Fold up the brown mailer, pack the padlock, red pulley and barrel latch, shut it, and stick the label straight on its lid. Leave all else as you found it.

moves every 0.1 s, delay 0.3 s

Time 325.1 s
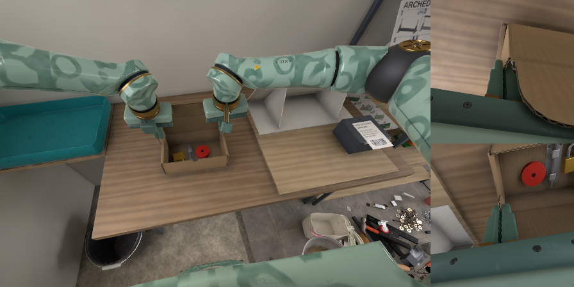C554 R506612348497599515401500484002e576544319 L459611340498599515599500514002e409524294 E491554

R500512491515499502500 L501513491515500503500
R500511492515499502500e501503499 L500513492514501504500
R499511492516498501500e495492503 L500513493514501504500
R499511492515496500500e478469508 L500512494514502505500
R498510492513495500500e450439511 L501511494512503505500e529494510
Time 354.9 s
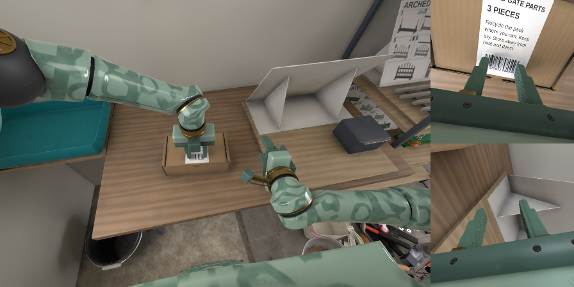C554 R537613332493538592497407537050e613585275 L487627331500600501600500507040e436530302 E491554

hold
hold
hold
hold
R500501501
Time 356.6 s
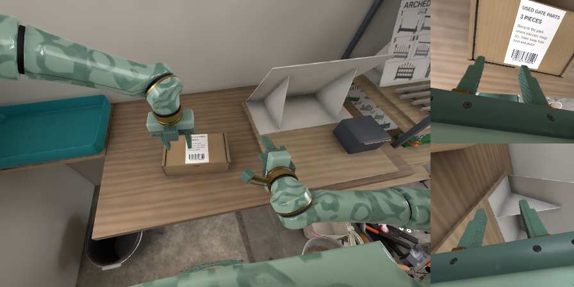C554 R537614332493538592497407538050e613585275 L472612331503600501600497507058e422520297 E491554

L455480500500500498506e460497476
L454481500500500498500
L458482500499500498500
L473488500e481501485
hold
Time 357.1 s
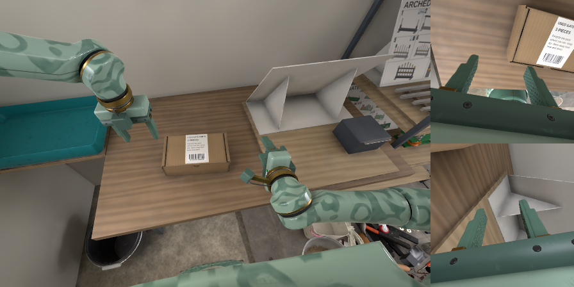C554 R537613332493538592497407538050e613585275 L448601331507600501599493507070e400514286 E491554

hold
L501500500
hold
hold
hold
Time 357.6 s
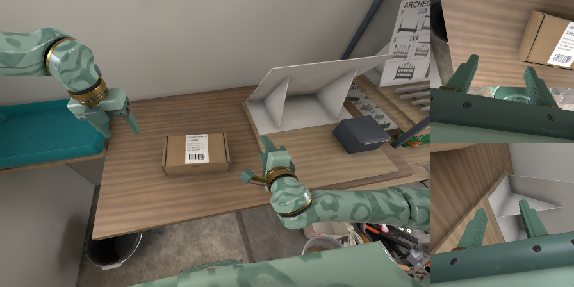C554 R537614333493538592497407538050e613585275 L439598331509600500599491507070e391515280 E491554

hold
hold
hold
hold
hold
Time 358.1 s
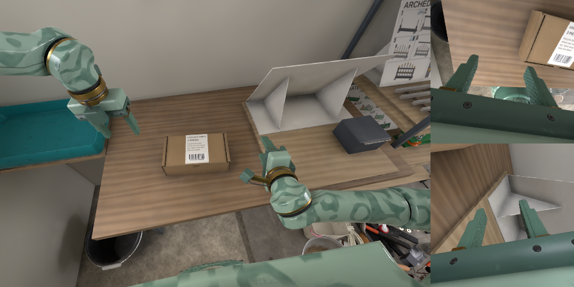C554 R537614333493538592497407538050e613585275 L439598331509600500599491507070e392515280 E491554

hold
hold
hold
hold
hold
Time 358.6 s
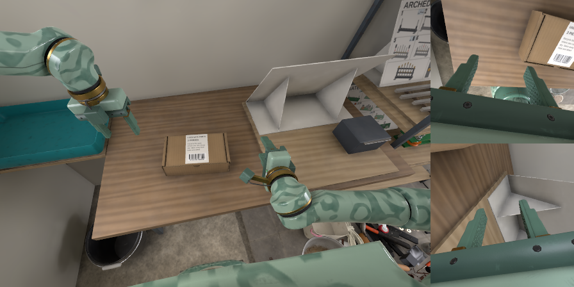C554 R537614333493538592497407538050e613585275 L439598331509600500599491507070e392515280 E491554

done
